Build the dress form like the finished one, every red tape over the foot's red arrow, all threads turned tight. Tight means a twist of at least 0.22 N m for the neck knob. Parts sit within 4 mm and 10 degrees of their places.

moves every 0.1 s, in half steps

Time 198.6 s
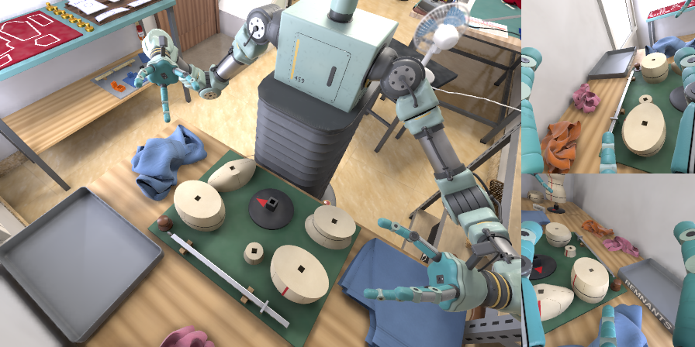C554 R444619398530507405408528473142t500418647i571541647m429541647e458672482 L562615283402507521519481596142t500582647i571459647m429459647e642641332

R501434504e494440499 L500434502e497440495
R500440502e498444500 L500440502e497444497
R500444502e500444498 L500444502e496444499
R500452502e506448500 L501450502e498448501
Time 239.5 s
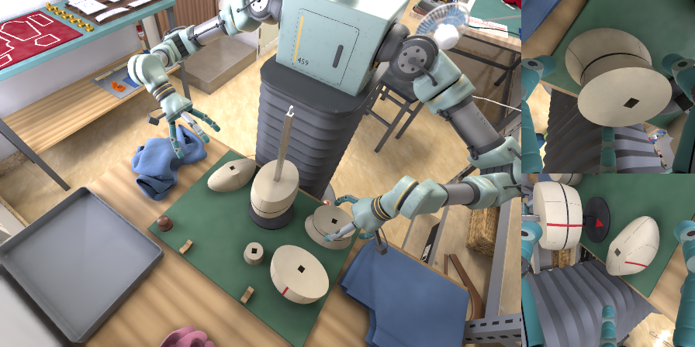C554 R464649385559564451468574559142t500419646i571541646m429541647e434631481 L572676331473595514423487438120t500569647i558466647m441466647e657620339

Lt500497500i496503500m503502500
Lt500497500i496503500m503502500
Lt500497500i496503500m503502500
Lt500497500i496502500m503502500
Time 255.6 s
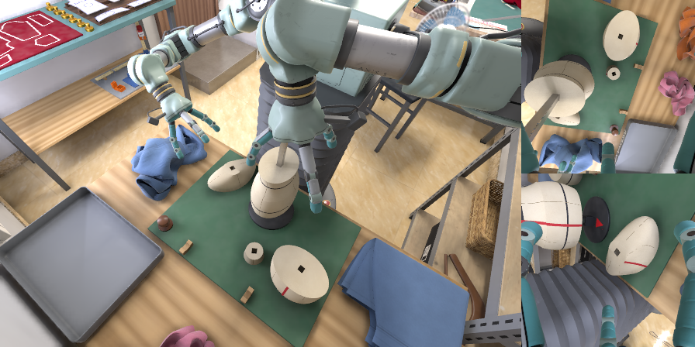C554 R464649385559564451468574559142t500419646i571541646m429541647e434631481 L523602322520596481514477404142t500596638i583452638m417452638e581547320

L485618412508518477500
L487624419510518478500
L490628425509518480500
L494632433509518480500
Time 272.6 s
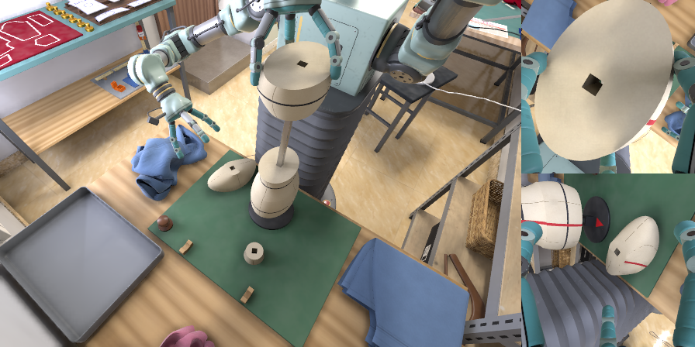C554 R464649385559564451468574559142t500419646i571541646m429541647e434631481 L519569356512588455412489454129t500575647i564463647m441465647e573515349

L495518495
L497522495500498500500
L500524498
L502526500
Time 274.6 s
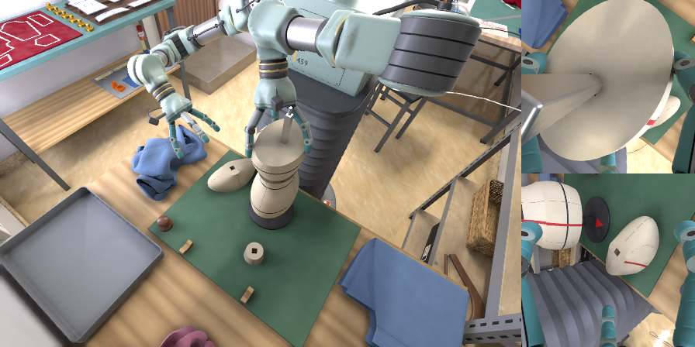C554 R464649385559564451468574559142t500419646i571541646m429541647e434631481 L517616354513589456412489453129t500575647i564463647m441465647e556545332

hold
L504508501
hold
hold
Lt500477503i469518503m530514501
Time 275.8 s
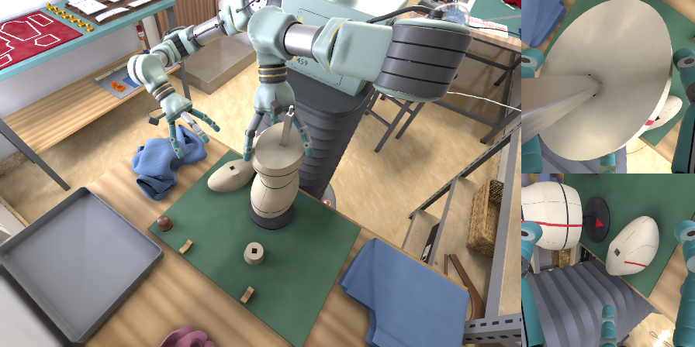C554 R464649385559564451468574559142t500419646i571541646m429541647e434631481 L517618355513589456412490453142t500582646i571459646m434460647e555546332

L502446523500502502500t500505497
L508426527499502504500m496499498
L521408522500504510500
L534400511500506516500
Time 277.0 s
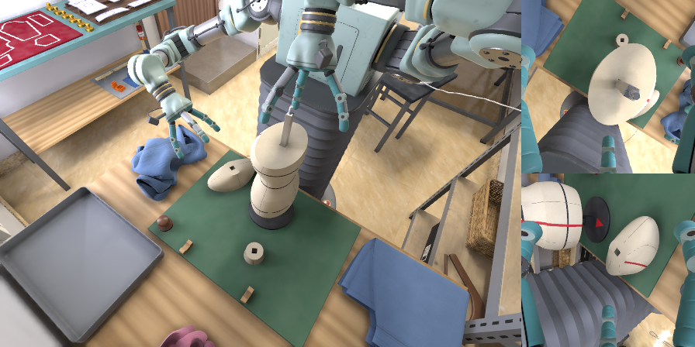C554 R464649385559564451468574559142t500419646i571541646m429541647e434631481 L526592352494589455413474459142t500588643i576457644m424457644e579531330

hold
hold
hold
hold
R509506498503500503500 L511492488501502504500
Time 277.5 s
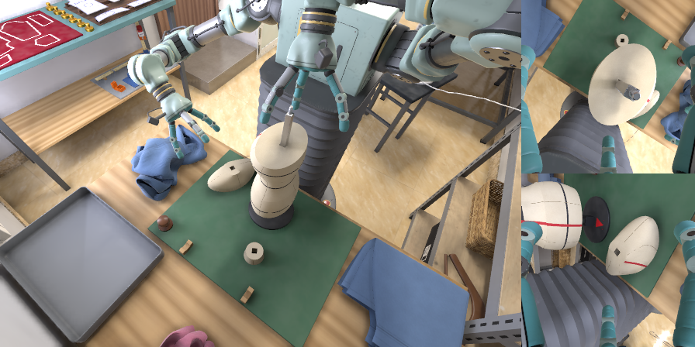C554 R464649385559564451468574559142t500419646i571541646m429541647e434631481 L526592352495589455413474459142t500588643i576457644m424457644e579531330

R516514496506500508500 L519486472500504508500
R520520493514498512500 L531482448501506515500
R523520491517496516500 L540484430501506521500
R525520490522494520500 L549490409502508525500
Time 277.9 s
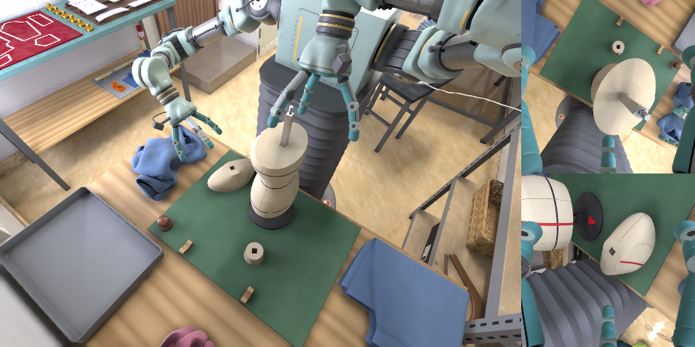C554 R466652384556570456464569563142t500419646i571541646m429541647e434631478 L529590346488589456414469461142t500588643i576457644m424457644e590533326

R527524490527494525500 L555498394501510529500
R527526490530494528500 L558508382500512533500
R529528491532492530500 L561518379500512535500
R530528489532492530500 L561528379502512535500
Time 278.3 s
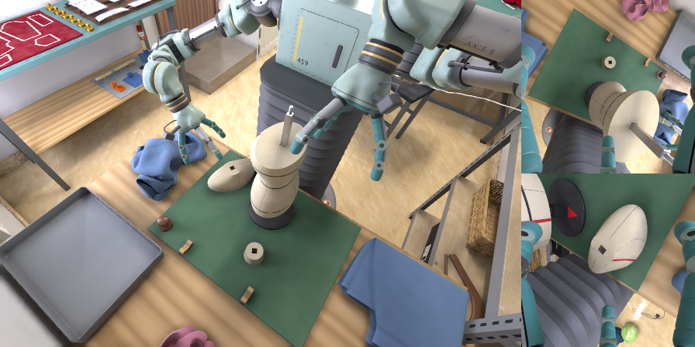C554 R471658383546584471451551571142t500419646i571541646m429541647e431628468 L538591326468585459419453466142t500588643i576457644m424457644e616546320

R530530489534492531500 L562536382502514535500
R528530488534492531500 L564546384501514537500
R528530488532494530500 L566556391501514537500
R528530488532494530500 L568564399501512537500
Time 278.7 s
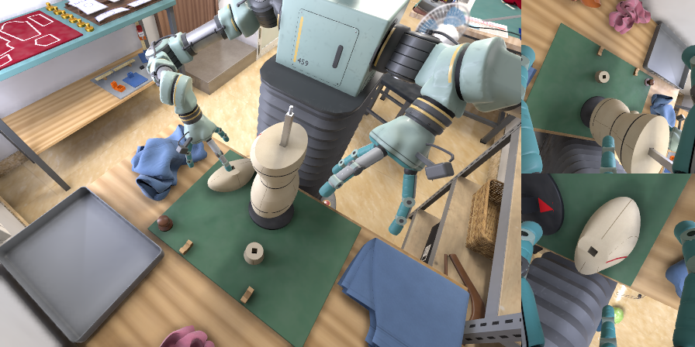C554 R475663381532594489442528576142t500419646i571541646m429541647e430625453 L547599307448577464427438471142t500588643i576457644m424457644e643567322

R527528490530494528500 L570568408501512537500
R525526492528494528500 L566568424502512533500
R520524493527494525500 L563564437501510529500
R518522494521494522500e520488427 L555556452501508523500
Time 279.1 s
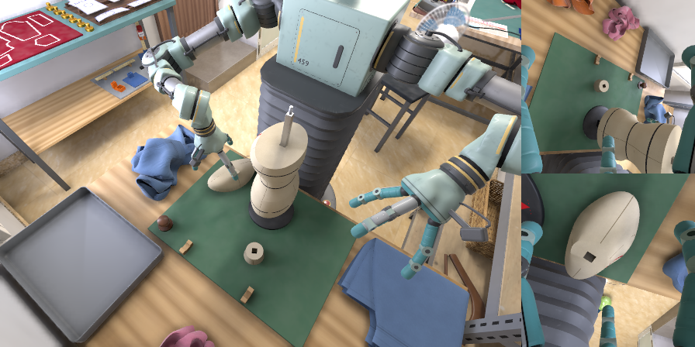C554 R478668380517598505437507577142t500419646i571541646m429541647e432622438 L557610295433568468437426475142t500588643i576457644m424457644e661581333

R516520494518494517500 L548550464500504516500
R517520496515496514500 L537542476500502510500
R516520496512498511500 L529532484
R513516499 L518520492
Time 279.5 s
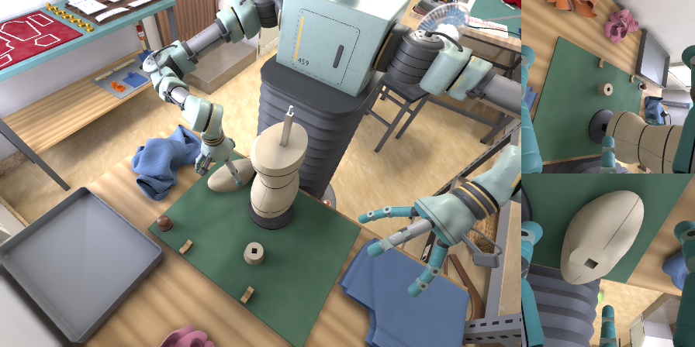C554 R481672379510599514435496576142t500418646i571541646m429541647e435621429 L563616291429564469441423476142t500588643i576457644m424457644e668584340

R506508500
hold
hold
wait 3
L497496505
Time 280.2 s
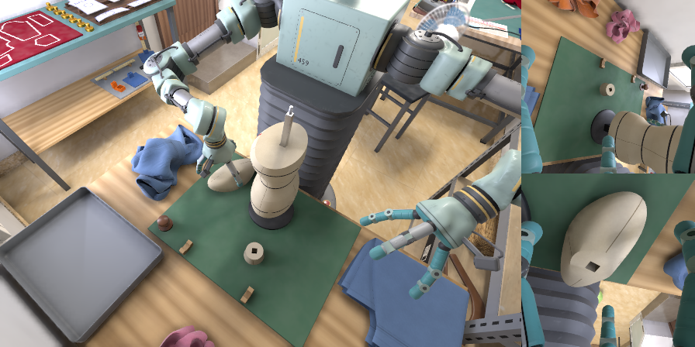C554 R481673379509599515435494576142t500418646i571541646m429541647e436621428 L564618290429563469441423476142t500588643i576457644m424457644e669584341

L495496505
hold
hold
hold
hold
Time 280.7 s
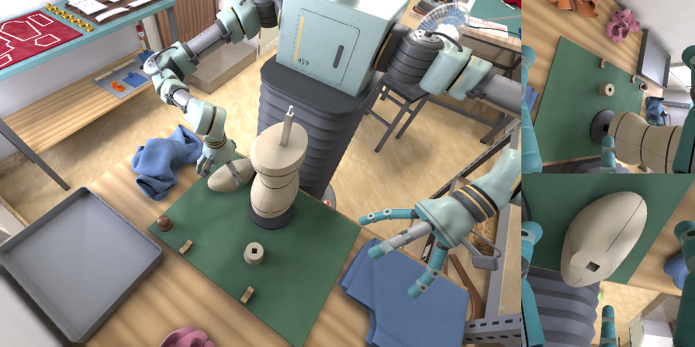C554 R481673379509599515435494576142t500418646i571541646m429541647e436621428 L563617290429563469441423476142t500588643i576457644m424457644e668584340

R503518505500498500500t500506500i495498500m505497500
R504538507
R506554510t500505500i495498500m504498500e507518504
R506556510t500504500i496498500m504498500e505514505
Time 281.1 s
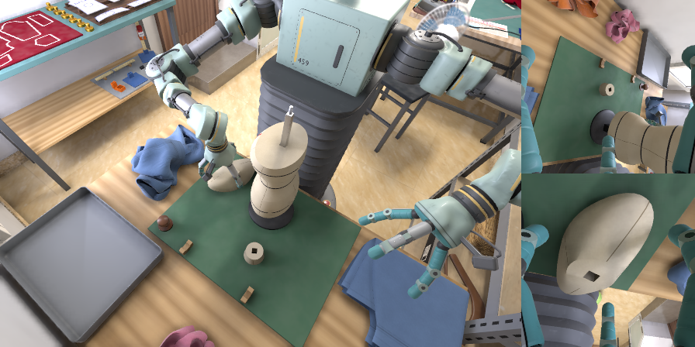C554 R482679379509598515434494575135t500425646i565538647m435538647e437623428 L563617290429563469441423476142t500588643i576457644m424457644e668584340

R504550509i496497500m504498500
R502538509500500500500t500502500i496497500m504498500
R502524507t500502500i496498500m504498500
Rt500503500i496498500m503498500
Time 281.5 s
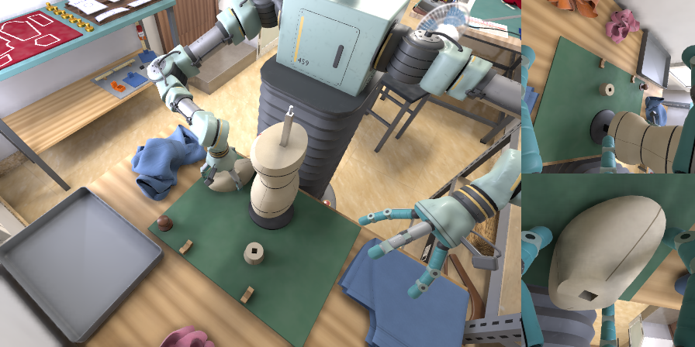C554 R482685380508598515434494575124t500429646i560535647m440535647e437625429 L563617290429563469441423476142t500588643i576457644m424457644e668584340

Rt500503500i496498500m503498500
Rt500503500i496498500m504498500
Rt500503500i496498500m504498500
Rt500504500i496498500m504498500
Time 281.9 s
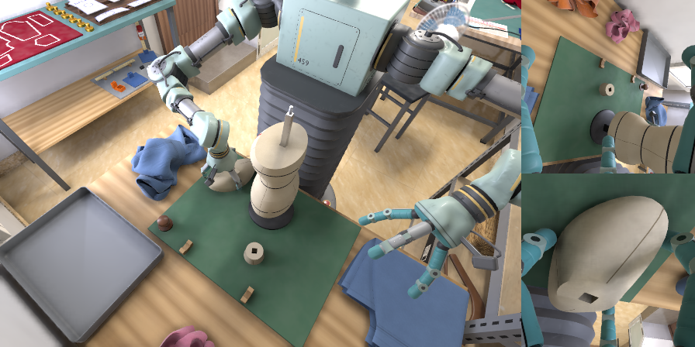C554 R482685380508598515434494575115t500433647i555532647m444533647e438625429 L563617290429563469441423476142t500588643i576457644m424457644e668584340

Rt500504500i496497500m504498500
Rt500504500i496497500m504498500
Rt500503500i496497500m504497500
Rt500503500i501500500m504497500
Rt500499500m504497500
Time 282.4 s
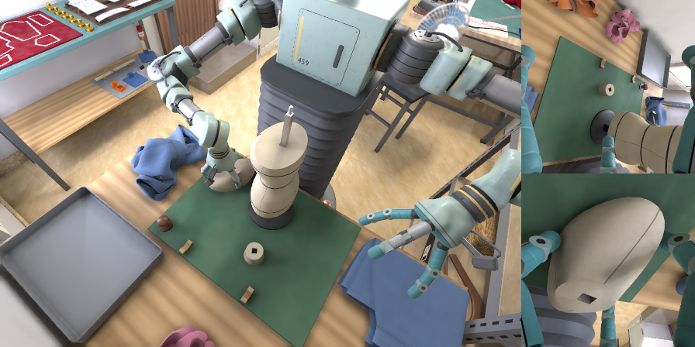C554 R482685380509598515434494575106t500437646i553531646m450529647e438625429 L563617290429563469441423476142t500588643i576457644m424457644e668584340

Rm504498500
Rt500507500i491495500m507496500
Rt500519500i477487499m520488498
Rt500529498i465480494m532481493
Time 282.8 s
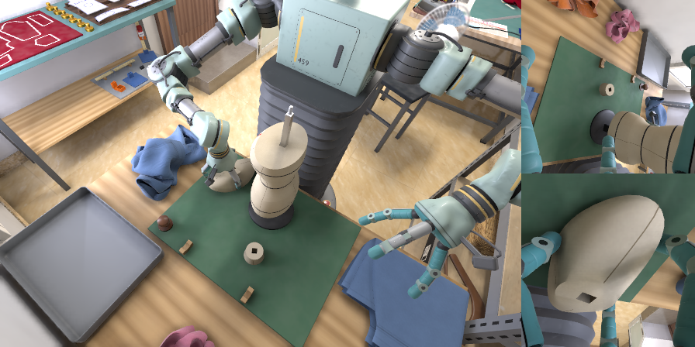C554 R482685380509598515434494575100t500439646i549529647m453528647e438625430 L563617290429563469441423476142t500588643i576457644m424457644e668584340

Rt500531497i465479493m534479491
Rm532479492
Ri468478493m529478492
R500496502
R500484502i469478493
R500468502
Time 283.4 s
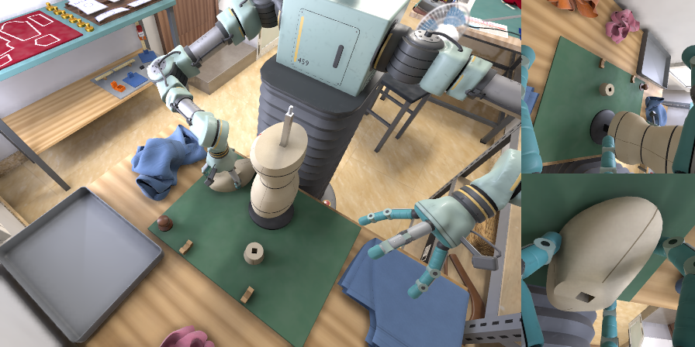C554 R482684380509598516434494575095t500439646i547529647m458527646e437625429 L563617290429563469441423476142t500588643i576457644m424457644e668584340

R498442501t500531497i470477493m527478493
R495418503500498500500
R494392500500496500500i471476493m526477493
R492374500500492500500
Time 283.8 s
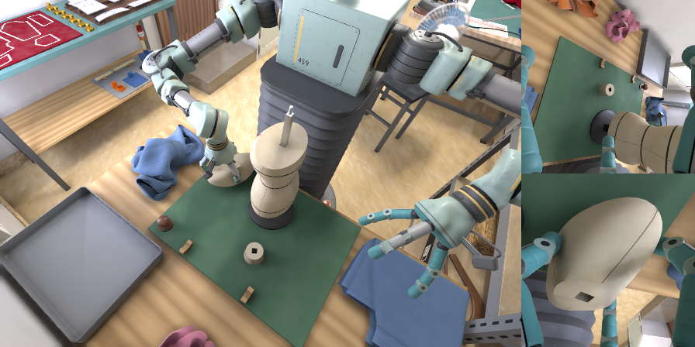C554 R482676380508598515434494575095t500439646i546529647m458527647e435618428 L563617290429563469441423476142t500588643i576457644m424457644e668584340

R492362498500490500500
R495356497500488500500i472475492m525477492e484410473
R497352495500488500500
R502350492500486498500
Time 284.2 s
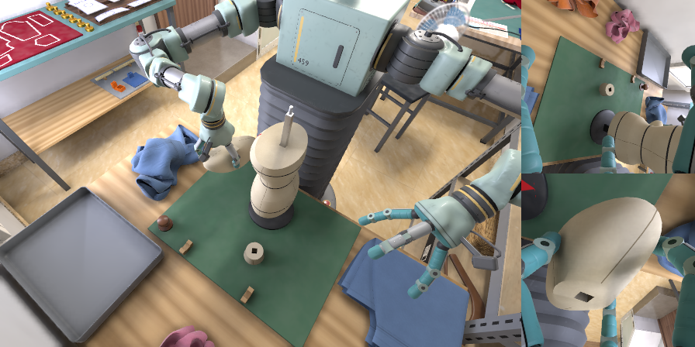C554 R481652379507599515429494571095t500438646i546529647m458526647e432604424 L563617290429563469441423476142t500588643i576457644m424457644e668584340

R504350491500486498500
R507352487500486500500i473475493
R512352486500486500500
R515352483500486500500i474475493m524477492e521394464
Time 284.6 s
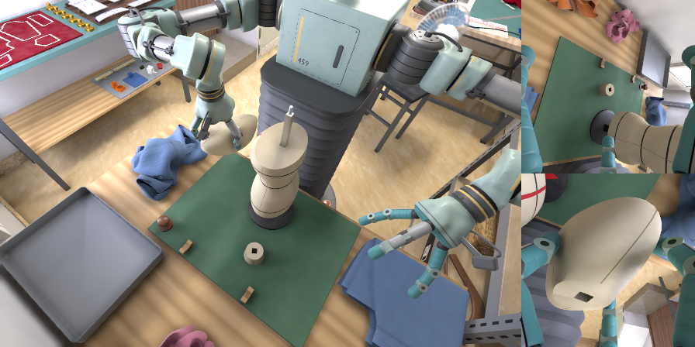C554 R482629377506599516424494565095t500438646i546528647m458526647e432587419 L563617290429563469441423476142t500588643i576457644m424457644e668584340

R519352482500488500500e527390467
R524354479500488500500e535388467
R527356476500488500500e543380469
R531358473500486500500t500531497i475475493m523477493e551368476
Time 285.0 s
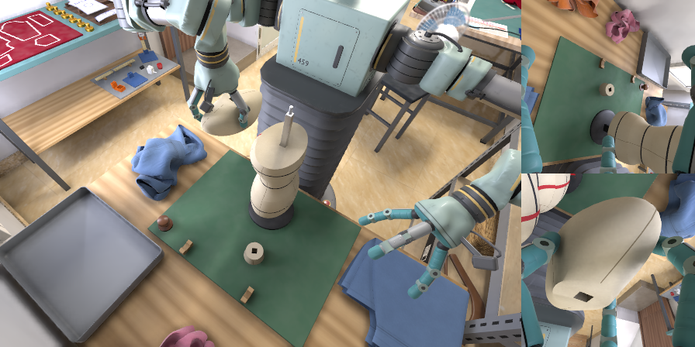C554 R485606373505599516420494559095t500438646i546528647m458526647e437569414 L563617290429563469441423476142t500588643i576457644m424457644e668584340

R539362468500486500500e562368476
R544364464500486500500
R554370458500486500500
R563378452500486500500t500532497i476475493m522477493e604380470
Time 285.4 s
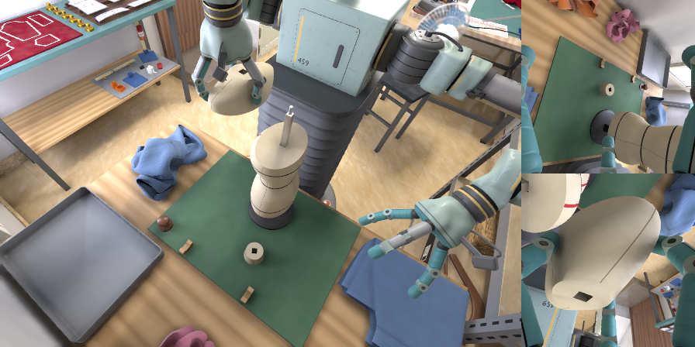C554 R491585367504598517415494553095t500437646i547527647m458526647e448548410 L563617290429563469441423476142t500588643i576457644m424457644e668584340

R574394444498486500500e613396466
R581412440498488500500
R583442440498490500500m521477493
R582470444498492500500
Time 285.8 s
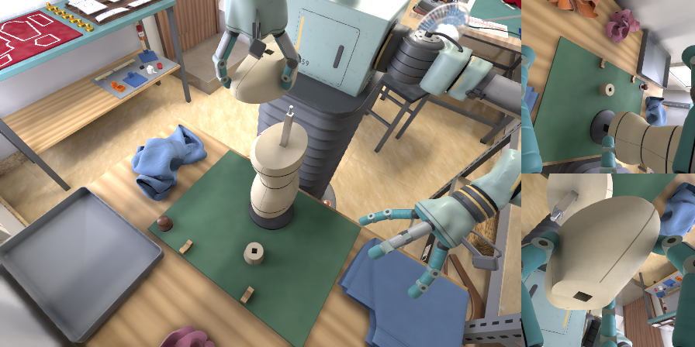C554 R504570357503598517412494547095t500437646i547527647m458525647e466533404 L564617290429563469441423476142t500588643i576457644m424457644e668584340

R569500453
R554520464500496500500t500532498i477475494m520477493
R534530478
R519530488
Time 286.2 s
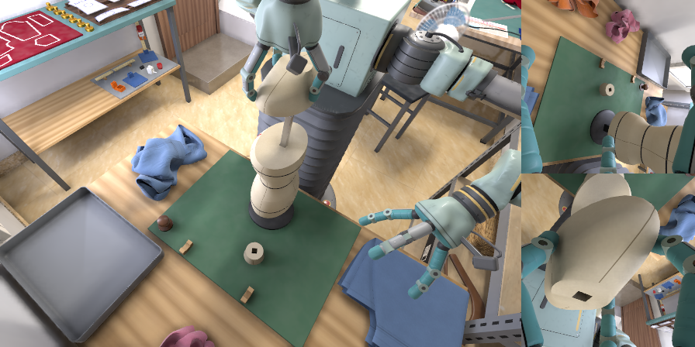C554 R513572350502598518411494544095t500436646i547526647m458524647e476533397 L564617290429563469441423476142t500588643i576457644m424457644e668584340

R509520498499500498500
R503510503t500534498i478476494m519477494
hold
hold
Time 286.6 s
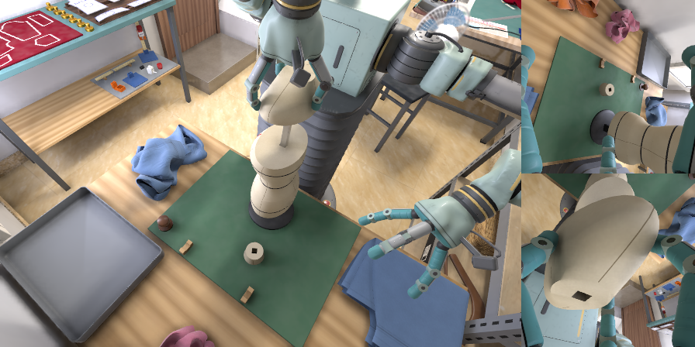C554 R514575349503598517410495544095t500436646i547526647m457524647e475536396 L563617290429563469441423476142t500588643i576457644m424457644e668584340

Rt500534497i479475494m518477494
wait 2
L499496504
R499498506
R496498507
Ri480475494m517477494
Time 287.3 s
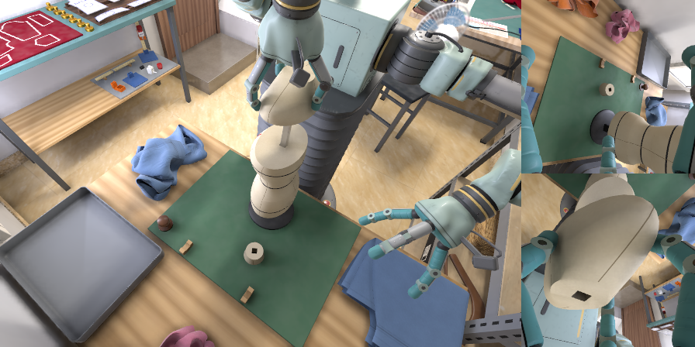C554 R514575350503598517410495544095t500436646i547525647m457524647e475536396 L563617290429563469441423476142t500588643i576457644m424457644e668584340

hold
hold
hold
R500502500504498501500i481476495m516476494
R500506498506498500500
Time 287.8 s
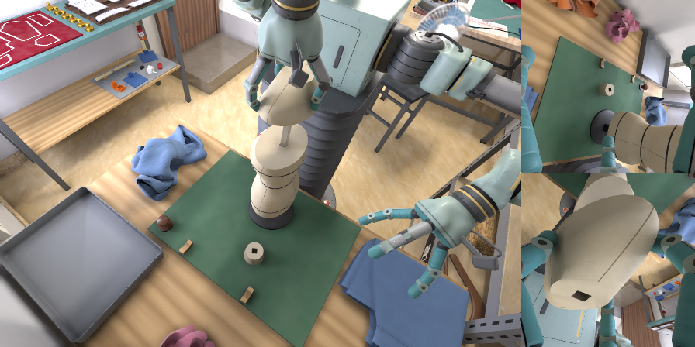C554 R514575350502598518410494544095t500436646i547525647m457524647e475536396 L563617290429563469441423476142t500588643i576457644m424457644e668584340

R500514498
R500520500
R500524502
R499526504500498500500
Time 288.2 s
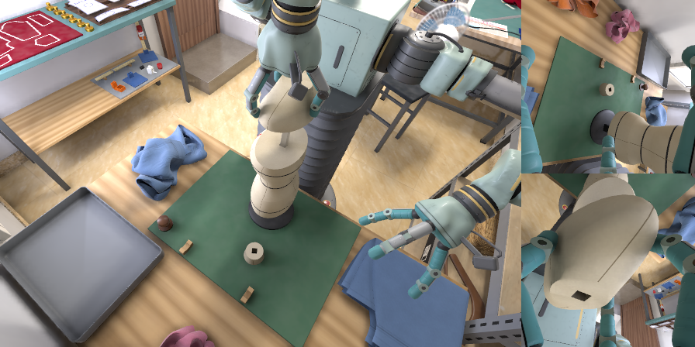C554 R514578349503598520410494543095t500436646i547525647m457523647e475538395 L564617290429563469441423476142t500588643i576457644m424457644e668584340

R500526506
R500528506
R501530504
R499536504
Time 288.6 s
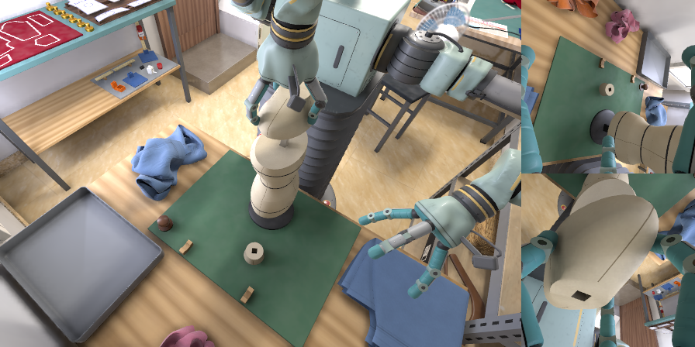C554 R514583349502598520410493543095t500436646i547525647m457523647e473541394 L563617291429563469441423476142t500588643i576457644m424457644e668584340

R499548504e482548483
R499564504
R499576504
R499580504
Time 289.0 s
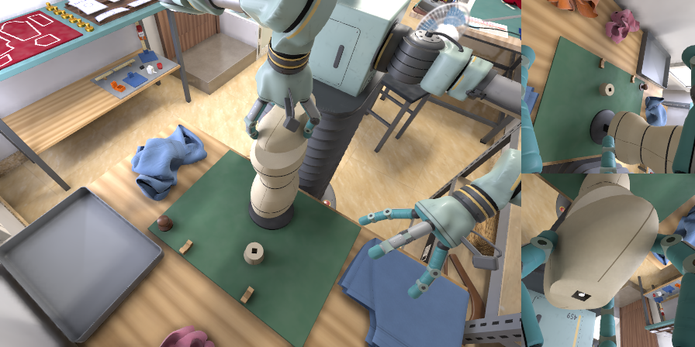C554 R514594349502598520410493543095t500436646i547525647m457523647e469549391 L563617290429563469441423476142t500588643i576457644m424457644e668584340

R499572504
R501560504
R501546504
R501534504
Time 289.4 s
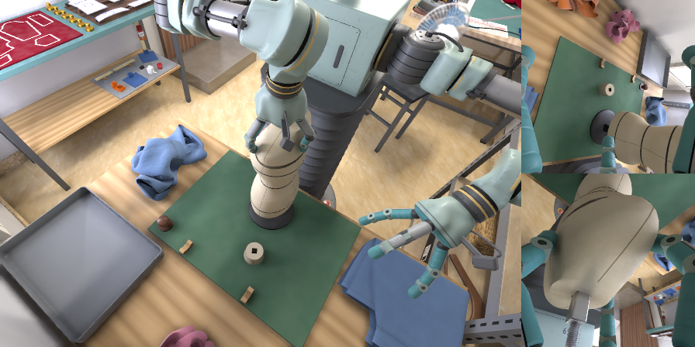C554 R514604349502598520410493543095t500436646i547525647m457523647e467557389 L563617290429563469441423476142t500588643i576457644m424457644e668584340

hold
R499508504
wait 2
Rt500526500i482485497m515486497
Rt500509501i495494500m504494500
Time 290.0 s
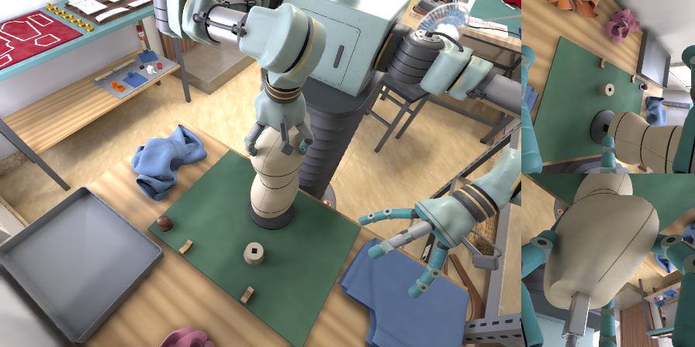C554 R514605349503598520410494543096t500435646i547526647m457524647e466559389 L563617291429563469441423476142t500588643i576457644m424457644e668584340

R500498502t500499500i501500500m499500500
Rt500498500i502500500m498501500
R499496504t500497500i503501500m497501500
R499492504t500497500i504501500m496502500
R500482502t500492500i511506500m485509500
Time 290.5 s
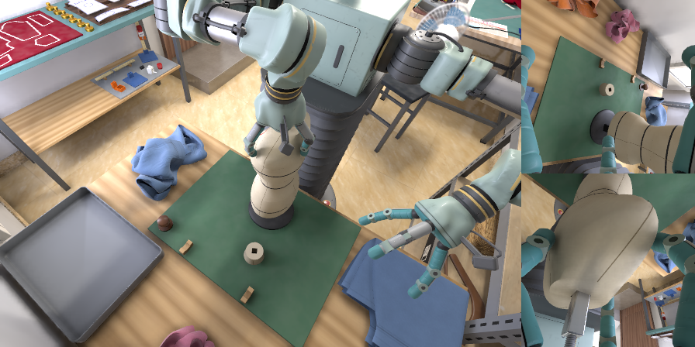C554 R514605349502598520410494543103t500431646i550527647m454525647e466559389 L563617290429563469441423476142t500588643i576457644m424457644e668584340

R499470498t500486500i516511500m480513500
R492456492500502500500t500491500i515510499m482511499
R485448486498506500500
R469446476498512500500t500501500
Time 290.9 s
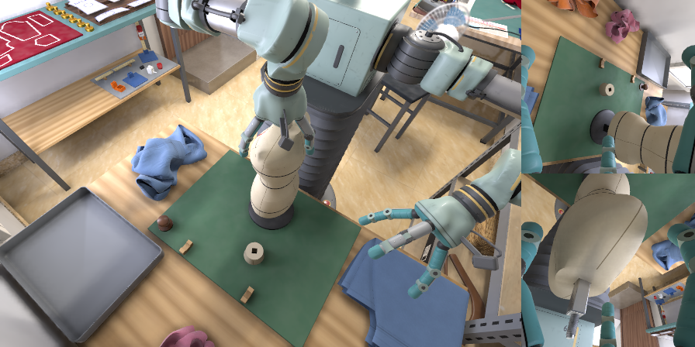C554 R513600347503598520410493543140t500420646i567538647m433538647e468555390 L563617290429563469441423476142t500588643i576457644m424457644e668584340

R456452471496520499500t500502501i501501500
R447462466495526497500
R446474468495532497500
R450484469495532497500t500501500
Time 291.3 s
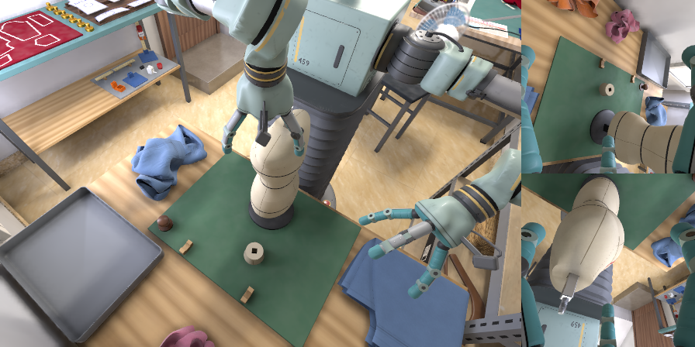C554 R506594342506598517416496554141t500421647i568539647m432539647e468550392 L563617290429563469441423476142t500588643i576457644m424457644e668584340

R455492474495530497500
R464498479497524497500
R471502485497520497500
R482502491
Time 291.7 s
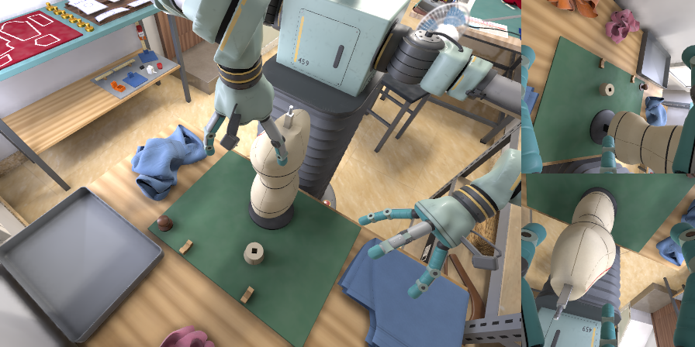C554 R500593337511598514425498566140t500422647i568539647m432539647e466551392 L563617290429563469441423476142t500588643i576457644m424457644e668584340

hold
hold
hold
hold
R492500498498506500500t500508500i493496500m507496500
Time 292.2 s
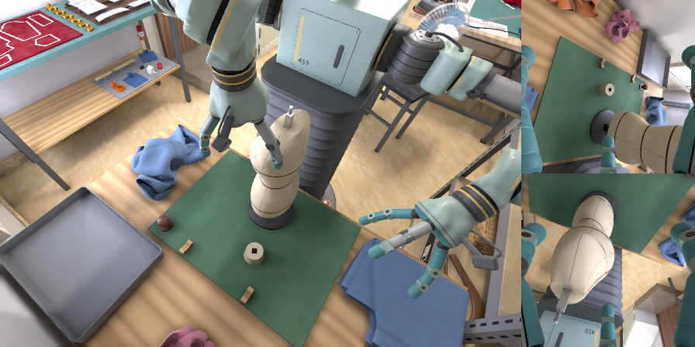C554 R499593336511598513427499568140t500422647i568539647m432539647e466552392 L563617290429563469441423476142t500588643i576457644m424457644e668584340

R483502492498512500500t500512500i489494500m511494500e499518496
R473510483499522498500t500510500i490495500m510495500e497524495
R465516477497528495500t500507500i490495500m510495500
R458528471498536493500t500504500i490494500m510494500
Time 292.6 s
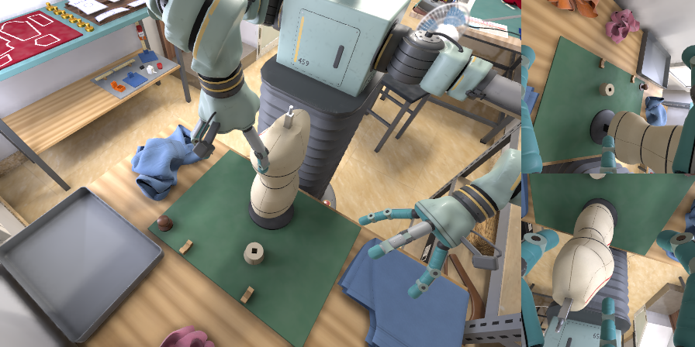C554 R495595333514598511435501576110t500436647i554531647m446531647e465554392 L563617290429563469441423476142t500588643i576457644m424457644e668584340

R454538468498542491500t500504500i490494500m510494500
R455550466498546491500t500506500i492495500m504498500
R461558468499548489500t500508500i496498500m504498500
R468566471499550489500t500509500i497499500m503498500
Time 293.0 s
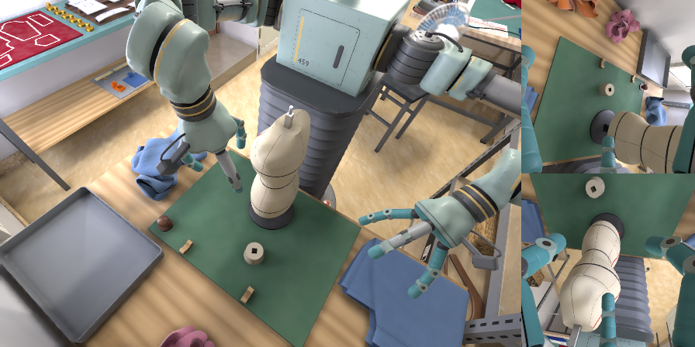C554 R488603327521598506456504590093t500443647i545526647m453527647e462562391 L563617290429563469441423476142t500588643i576457644m424457644e668584340

R473572475499550489500t500499500i496498500m504498500
R481574477499550487500t500507499i484491498m515491498
R486576480501548488500t500503500i500499500m501499500
R492578482501548486500i504502500
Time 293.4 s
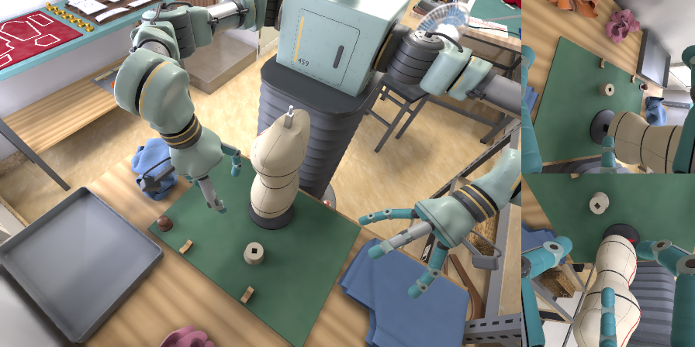C554 R485615322528596499483506598078t500449647i539522646m460523646e458573391 L563617290429563469441423476142t500588643i576457644m424457644e668584340

R498578485503548486500
R501578488504548484500m497502500e491588504 Le497500497
R504578491504548484500t500501500
R508578492504546483500
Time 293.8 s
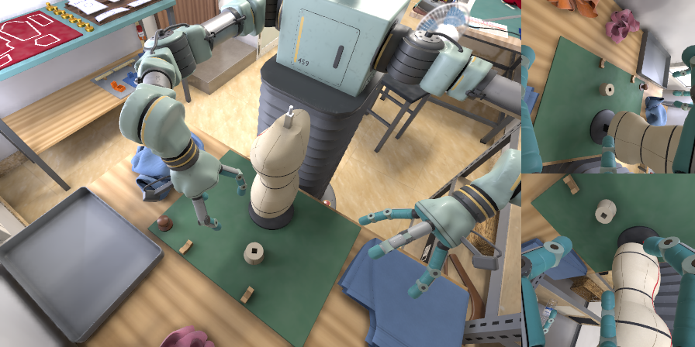C554 R486628320535593493509504599086t500449647i544525646m456525647e455586392 L563617290429563469441423476142t500588643i576457644m424457644e668584340

R512578493506546483500
R514578493507546481500
R516578494509546482500
R517578496509546480500
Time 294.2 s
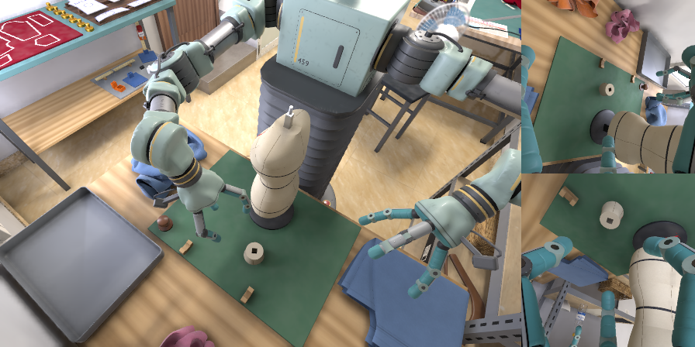C554 R488641318542590487534498594085t500449647i544525646m456525647e455600394 L563617290429563469441423476142t500588643i576457644m424457644e668584340

R519576497509546480500
R523576499509546480500
R525574500510544478500
R527574500512542478500
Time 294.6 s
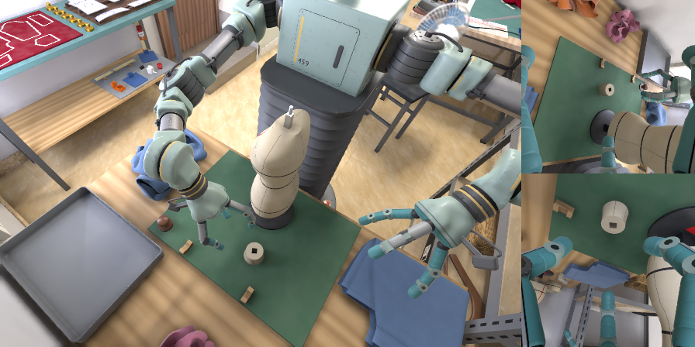C554 R492653317548585481555487582085t500449647i544525646m456525647e456612397 L563617290429563469441423476142t500588643i576457644m424457644e668584340

R525572500512542478500
R527568500512538478500e532574514
R527566500511534480500
R529564501508528483500
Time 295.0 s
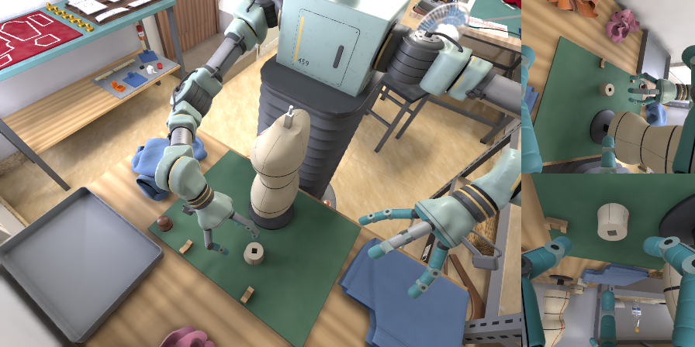C554 R496664316553581476569475568085t500449647i544525646m456525647e460624400 L563617290429563469441423476142t500588643i576457644m424457644e668584340

R531562501507522487500
R527554500504514491500
R522544501503508495500
R514528503
